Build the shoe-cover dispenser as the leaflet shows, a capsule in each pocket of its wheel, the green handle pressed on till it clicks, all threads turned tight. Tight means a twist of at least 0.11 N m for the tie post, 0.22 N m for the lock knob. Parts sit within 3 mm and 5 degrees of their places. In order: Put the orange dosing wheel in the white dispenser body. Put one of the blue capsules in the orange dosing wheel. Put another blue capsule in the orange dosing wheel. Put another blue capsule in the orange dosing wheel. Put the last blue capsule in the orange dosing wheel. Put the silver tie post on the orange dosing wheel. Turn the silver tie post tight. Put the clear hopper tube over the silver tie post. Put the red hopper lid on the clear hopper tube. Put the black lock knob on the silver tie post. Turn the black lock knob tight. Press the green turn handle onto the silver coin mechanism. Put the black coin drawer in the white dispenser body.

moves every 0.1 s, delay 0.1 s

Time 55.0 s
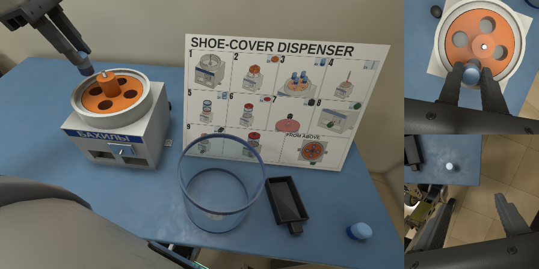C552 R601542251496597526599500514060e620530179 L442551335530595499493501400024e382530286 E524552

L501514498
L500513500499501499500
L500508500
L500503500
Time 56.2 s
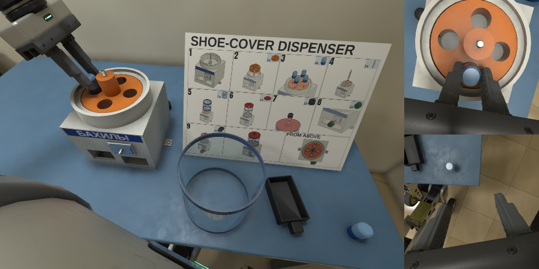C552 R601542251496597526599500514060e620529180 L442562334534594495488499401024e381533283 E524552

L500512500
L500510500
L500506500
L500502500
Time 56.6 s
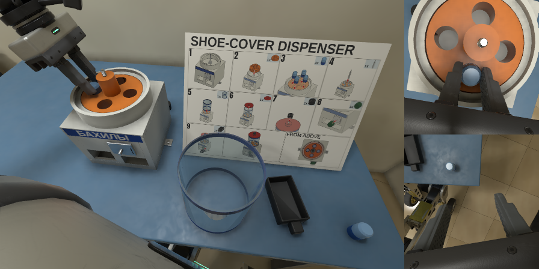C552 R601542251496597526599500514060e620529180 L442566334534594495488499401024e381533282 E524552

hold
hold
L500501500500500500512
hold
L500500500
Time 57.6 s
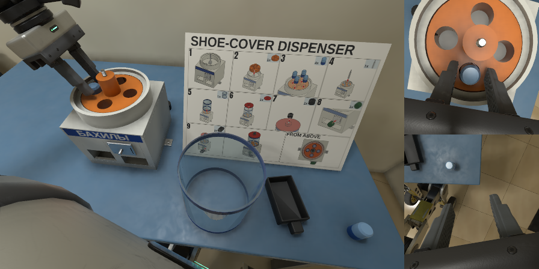C552 R601543252497597523599501512048e620528181 L442564334534594496488500401036e381533282 E524552

R473524531497510504500 L503455500499499503494
R474535528497511503500 L506451499499499504500
R479544521496511501500 L516461496499498504500
R484551513494511499500 L532481493498496503500
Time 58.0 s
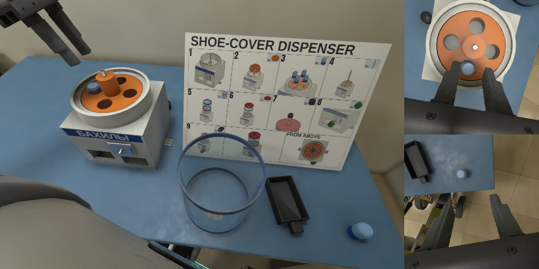C552 R590555264496599516600505496048e624521195 L444543333530595496489499401030e385525292 E524552

R486554510493511499500e504496526 L544493490498495502500e512480519
R486553511493511499500 L547492486500495502500e515474518
R487548510494510499500 L546488485502495503500e519472520
R491543507495509499500 L545490485502495504500
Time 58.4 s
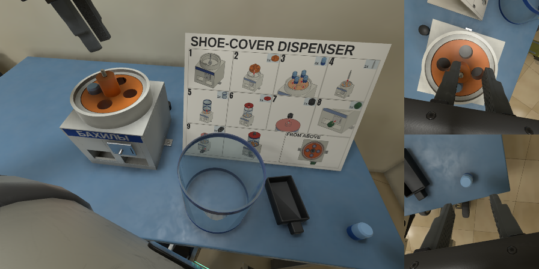C552 R584575268499600507598502482048e626519205 L460539329527596496495497400030e390518298 E524552

R495535504496507500500 L542492486501495505500
R497525502497504500500 L535491489501496505500
R499514500499502500500 L526490492501497503500
R500505500 L517491495501497502500
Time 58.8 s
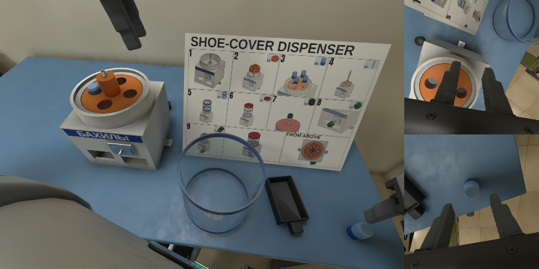C552 R581591270500600500596500471048e626522215 L478534323519598500503500400030e403504308 E524552

L509494497
L504497499
hold
R500500500
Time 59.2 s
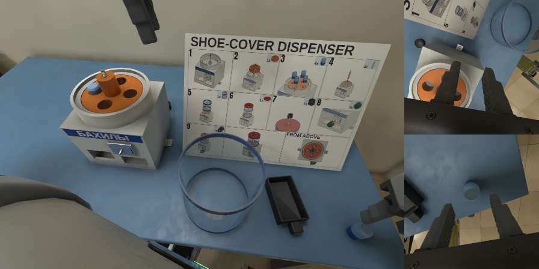C552 R582592270500600500596500471048e626522215 L482532322517599501505500400030e405502310 E524552

hold
R500504500
R500511499
R500516499
R500519499500501500500
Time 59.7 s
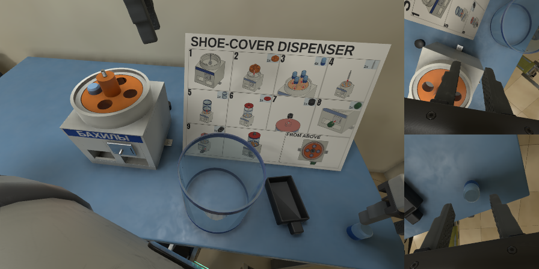C552 R582595270500600500596500471048e626523216 L482532322517598501505500400030e405502310 E524552

R500518500
R500515500
R500512500
R500510500
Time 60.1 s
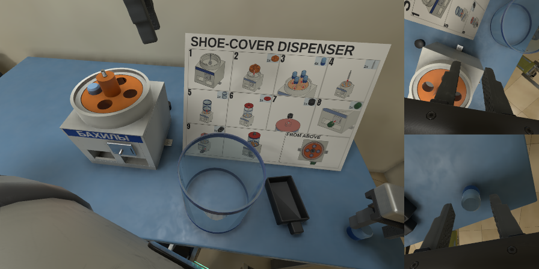C552 R582602270500600500595500470048e626526217 L482532322517598501505500400030e405502310 E524552

R500507500
hold
hold
R500500500500500500460
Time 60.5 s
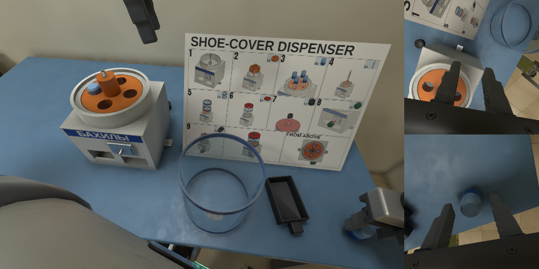C552 R582604270500600500595500470048e626527218 L482532322517598501505500400030e405502310 E524552

R500500500500500500460
R500500500500500500460
R500500500500500500490
R500500500500500500490
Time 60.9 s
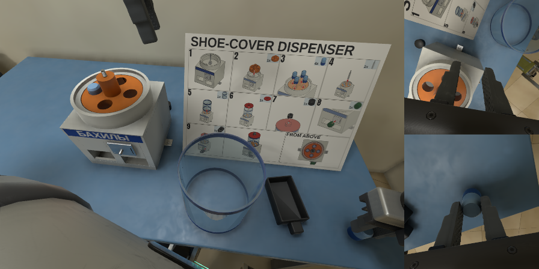C552 R582604270500600500595500470025e626527218 L482532322517598501505500400030e405502310 E524552

R500500500500500500490
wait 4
R500490500
R498479503e499489501
R492468512
R486463521
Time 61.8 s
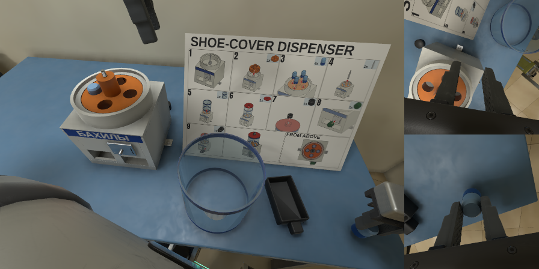C552 R581598271500600500595500470025e626525217 L482532322517598501505500400030e405502310 E524552

R482461529
R479462533
R478462534
R478461533e483476534
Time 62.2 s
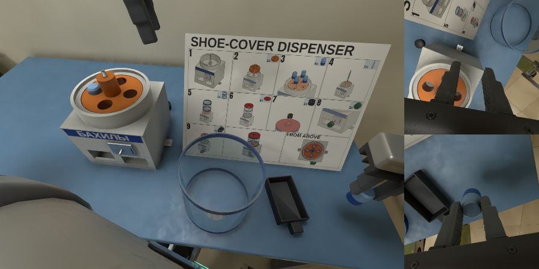C552 R572580285500600500595500470025e622515234 L482532322517598501505500400030e405502310 E524552

R479461532
R480462531
R482466528
R485472523
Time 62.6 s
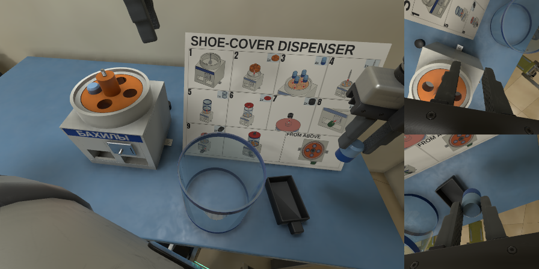C552 R563563298500600500595500470025e613506246 L482532322517598501505500400030e405502310 E524552

R489480517
R493486511
R497493505
R499498502
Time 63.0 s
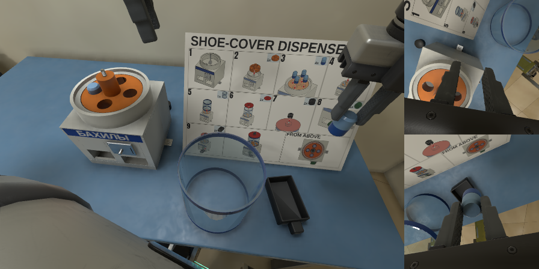C552 R560557303500600500596500470025e609503251 L482532322517598501505500400030e406502310 E524552

hold
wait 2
B499500506
B499500517
B499500530
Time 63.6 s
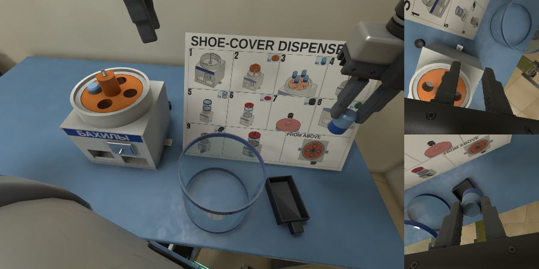C552 R560557303500600500595500470025e609503251 L482532322517598501505500400030e405502309 E524552

L499500500 B499500542
B498500553
R499500500 B498500562
R499500501500499500500 L499500500 B498500569
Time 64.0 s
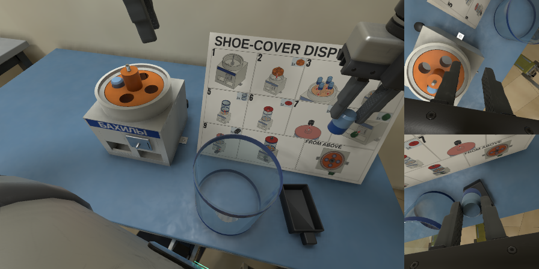C552 R560557303500600500595500470025e609503251 L482532322517598501505500400030e405502309 E524552

L499500500 B497500574
B497500578
B497500579
B498499578
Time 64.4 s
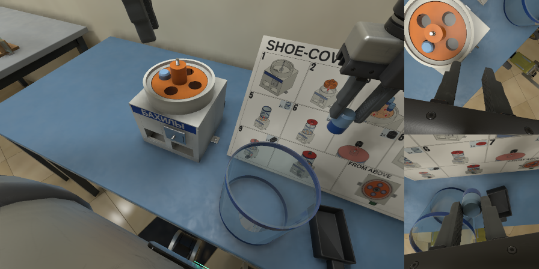C552 R560557304500600500596500471025e609503251 L481532322517598501505500400030e405502309 E524552

B498499575
B498500570
B498500563
B498500554
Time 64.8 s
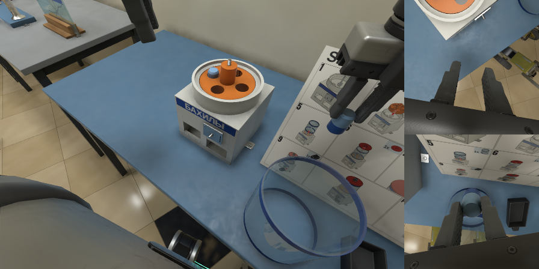C552 R560557304500600500596500471025e609503251 L481532322517598501505500400030e405502309 E524552

B498500543
R501500499 L501500500 B499500532
B499500520
hold
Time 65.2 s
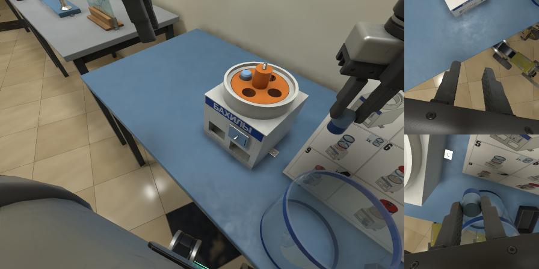C552 R560557303500600500596500471025e609503251 L482532322518598501505500400030e405502309 E524552

R501499500500501500500 L501500500
hold
R500500500
hold
